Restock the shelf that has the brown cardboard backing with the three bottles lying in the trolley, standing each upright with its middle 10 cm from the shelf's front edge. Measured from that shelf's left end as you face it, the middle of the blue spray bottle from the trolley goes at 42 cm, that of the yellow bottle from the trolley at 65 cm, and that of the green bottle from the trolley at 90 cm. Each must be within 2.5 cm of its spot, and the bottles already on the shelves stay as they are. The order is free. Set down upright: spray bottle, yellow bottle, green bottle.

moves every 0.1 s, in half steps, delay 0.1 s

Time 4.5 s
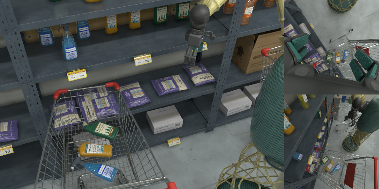C544 R564731554500600500459500409112e656631620

hold
R495506497500502500500
R489514492500504500493e479510505
R476530485500508500500e460512498
R462546478500514500500
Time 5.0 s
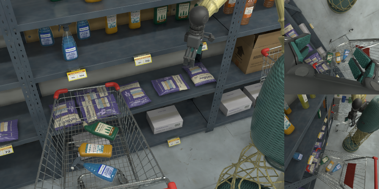C544 R562733553500600500457500410105e654632620

R449562469500518500500
R441572463500522500492
R436580459500524500500e411508439
R435580461500524503500e411510432
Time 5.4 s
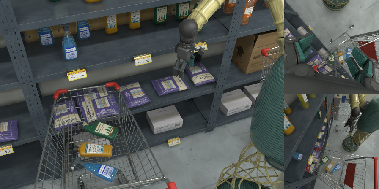C544 R551747547501600500445500417097e638634613

R436582459500524503500e411518435
R436580459500524503493e412524437
R435580461499526502500e415530437
R435580461499526502488e418534437
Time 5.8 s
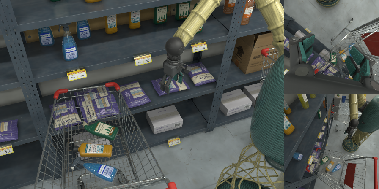C544 R537765538501600500430501428090e619638599

R436580459500524503500e420540436
R434580458500524503500e422546437
R434580458500524503500e425550437
R435582461500524503500e428554436
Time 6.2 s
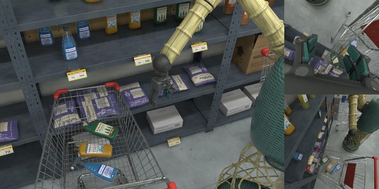C544 R523782529501600500418501442079e601647586

R435580461500524503500e432558437
R436580459499524502500e433572460
R441574463499524502500e439576476
R446566469500520503500e449570479
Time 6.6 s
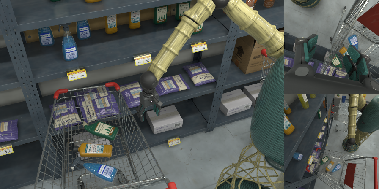C544 R509800521501600500409501458079e585661574

R457550477500514503500e464558489
R474532484500510503500e476542500
R487516491e488522504
R495504497499502502500e497506500
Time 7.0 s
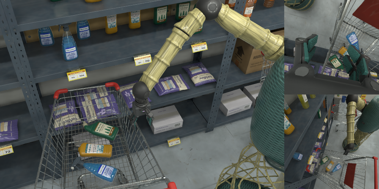C544 R502809516501600500406501467079e576674572

Re502500501
hold
R500500500499500502477
R500504500
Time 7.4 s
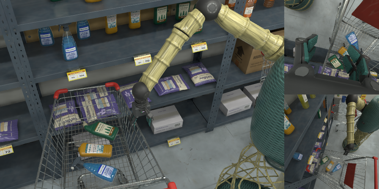C544 R501809516500600500405500468079e576675572

R500510500500500500461
R498522499
R497534498
R497544498
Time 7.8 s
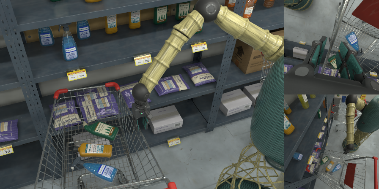C544 R501813516500600500405500468036e575677572

R497552500
R497550500e483530486
R498542499
R500528497
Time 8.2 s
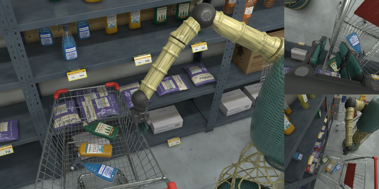C544 R500823516500600500405500468036e571684570

R502520501502498501500
R500510503
hold
hold
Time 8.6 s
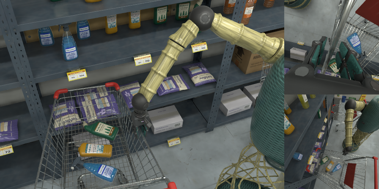C544 R500827516500600500406500467036e570686569

R501498498500500500464
hold
hold
hold
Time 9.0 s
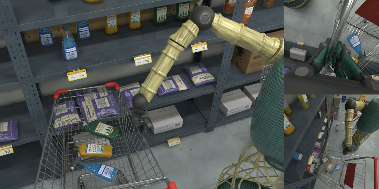C544 R501827516500600500406500467008e570686569

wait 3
R504500501
R510500503
R522500503
R537500507
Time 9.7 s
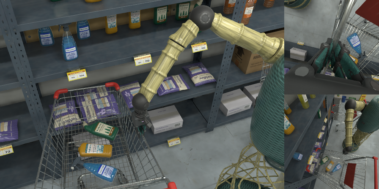C544 R501827516500600500406500467008e570686569

R555500512
R569500517e517464507
R575500519e519460504
R578500518e520460502
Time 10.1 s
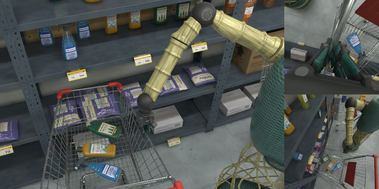C544 R508827517499600500406499466008e572681570

R576500514e521460498
R576500510e519462494
R576500507e517466493
R575500504e518466488
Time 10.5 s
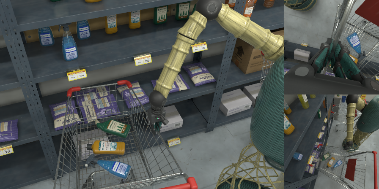C544 R523827522499600500406499467008e577673571

R574500506e518466486
R571500507e516468484
R565500505e516470484
R558500504e514476483
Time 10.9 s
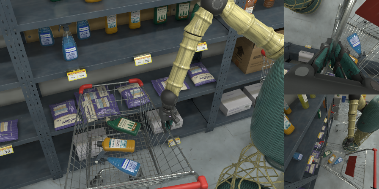C544 R537827525500600500405500469008e581665569

R546500501500494500500e512480484
R536500498e509484484
R525500496e505490486
R516500494e503494492
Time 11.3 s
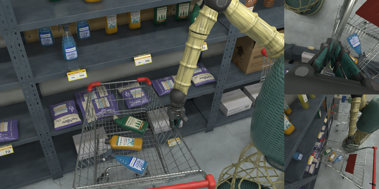C544 R547827527500600500404500471009e583661565

Re501498496
hold
hold
R501500498500500500500
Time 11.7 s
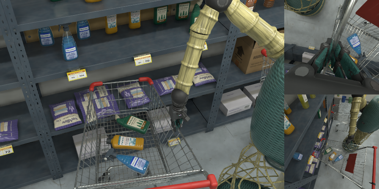C544 R549827527500600500404500471009e584660565

hold
hold
hold
R500500500500500500500
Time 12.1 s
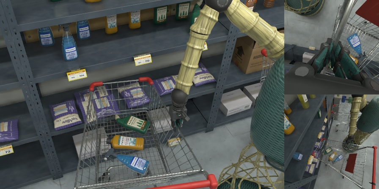C544 R549827527500600500404500472008e584660565

hold
hold
hold
R500500500500500500523
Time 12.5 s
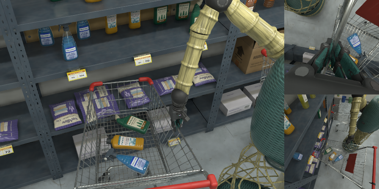C544 R549827527500600500404500472008e584660565

hold
hold
hold
R500498500500500500529
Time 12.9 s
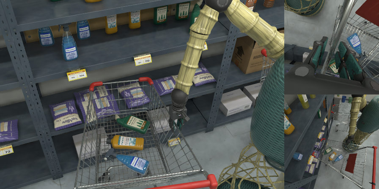C544 R549827527500600500404500472032e584660565

R502490497500498500500
R503480492500494500532
R500462493499500502500
R495446497499510502513
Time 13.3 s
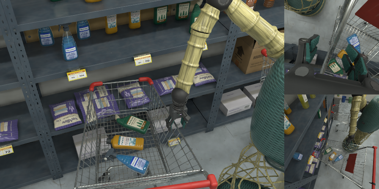C544 R549824526500600500405500470075e585659566

R484440498500520503500e531462508
R474448499502528501512e524470500
R461462497502532501500e512484496
R451480497499534502509e500498490
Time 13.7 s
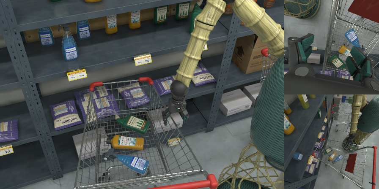C544 R545812526499600501401499486095e591652568

R445490498499536502500e491510499
R446494496500538503511e487518508
R446494496500538503500e487518501
R445494498500536503500e485520504
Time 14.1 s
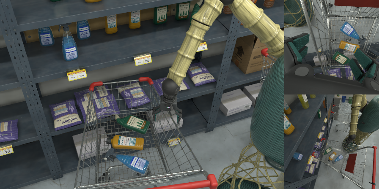C544 R533810525498600501401498514112e590653568

R445496498502536504500e484520501
R445498498502538504500e483520496
R446500496500538503500e482524502
R446498496500536503500e481526506
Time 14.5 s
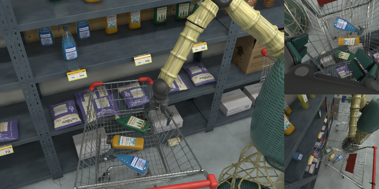C544 R522809525497600503409496541112e586658568

R446498496500536503500e481528509
R447498499499536504500e483524496
R447500499499538504500e482526497
R446500496502538504500e480530501
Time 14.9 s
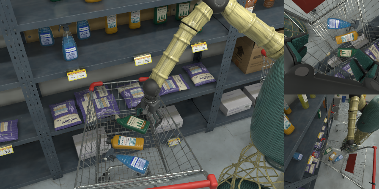C544 R510809524496600504424495564112e582664569

R449504496502536504500e478538504
R452514498500536503500e477540501
R458532497500538503500e474544489
R465552497500538503500e470554491
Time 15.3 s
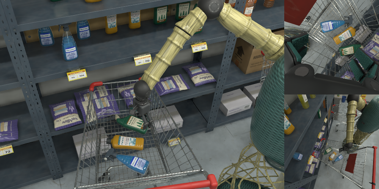C544 R499811524496600506445493583112e577672570

R473574496502536504500e466562488
R478588499501536506500e465572495
R483596500499538504500e467576491
R484598501499538504500e468584497
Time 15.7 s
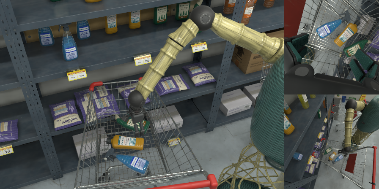C544 R494828523496600508470492595112e570686568

R484596498502536504500e471584492
R484598498502536504500e473586486
R484598498500536503500e478588489
R484598498499536504500e481594496
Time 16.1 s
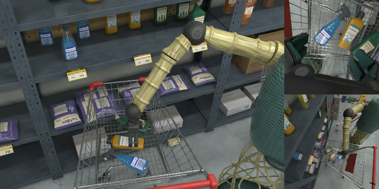C544 R490848523497600509498491600112e564704567

R484598498501536506500e484600498
R486596500502536504500e490600500
R486588500502534504500e491602499
R486578500501530506500
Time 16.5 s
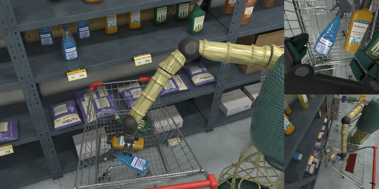C544 R486869523499599511526490596112e560726566

R491558499499522504500
R494536498500514503500
R497518500
R500508500500502500500
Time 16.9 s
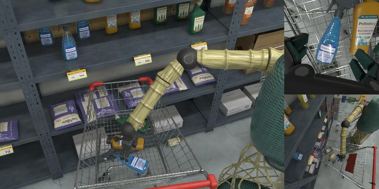C544 R484880523499599511540490591112e559740564

hold
hold
R502508501
R503522500
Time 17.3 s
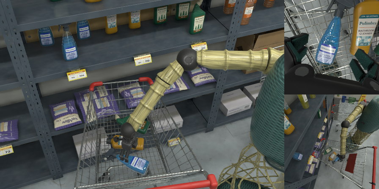C544 R484881523499599511540490591112e559741564

R506542499
R508556499e504554501
R507568500e509568504
R506572502500502503500e510572500
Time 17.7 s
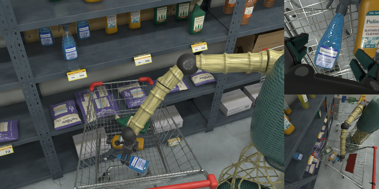C544 R486891523499599511540490591112e560749564

R505570503e510566493
R504560505e508556489
R502548504e508546489
R500538503e507538490
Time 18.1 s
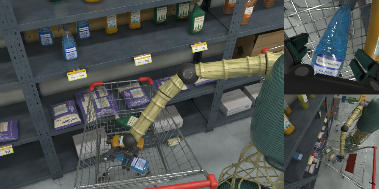C544 R486905524499599511541490591112e562763562

R499526502e506526492
R502516501e502516497
R499506502e501506498
Re500502497
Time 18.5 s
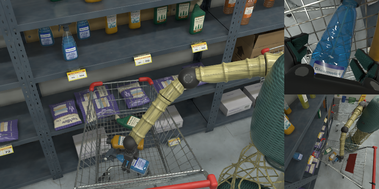C544 R486910524498599511541490591112e564769561

hold
R501500498500500500460
R501500498500500500460
R501500498500500500460
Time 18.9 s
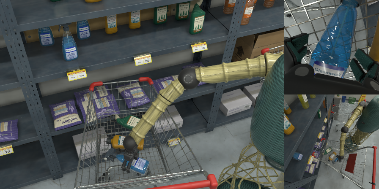C544 R486910524498599511541490591109e564770561

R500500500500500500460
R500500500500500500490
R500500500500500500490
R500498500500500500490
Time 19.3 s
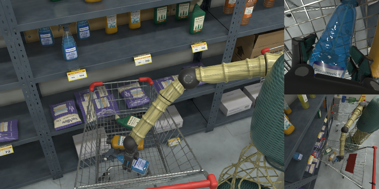C544 R486910524498599511541490591086e564770560

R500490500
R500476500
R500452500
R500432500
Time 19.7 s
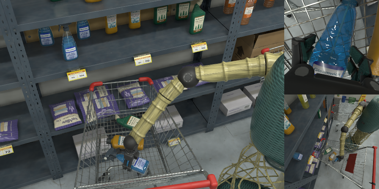C544 R486907524498599511541490591086e563767561

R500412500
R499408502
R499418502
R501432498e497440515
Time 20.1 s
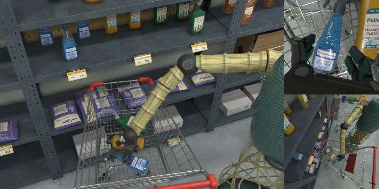C544 R486890524497599511541491591088e561751566

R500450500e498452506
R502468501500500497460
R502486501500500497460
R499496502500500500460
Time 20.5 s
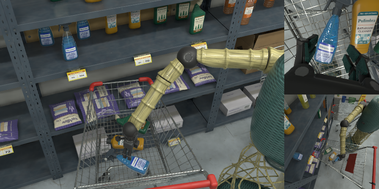C544 R486880524498599511541491591072e560741568

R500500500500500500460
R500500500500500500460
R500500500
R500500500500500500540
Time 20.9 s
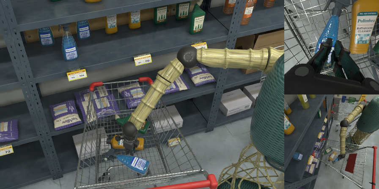C544 R486880524498599511541491591000e560741568

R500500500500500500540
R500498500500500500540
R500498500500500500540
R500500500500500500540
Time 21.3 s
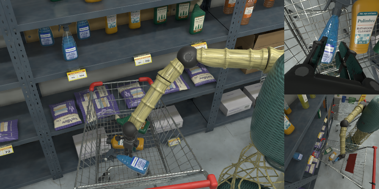C544 R486880524498599511541491591040e560741568

R500500500500500500540
R500500500500500500540
R500500500500500500528
hold
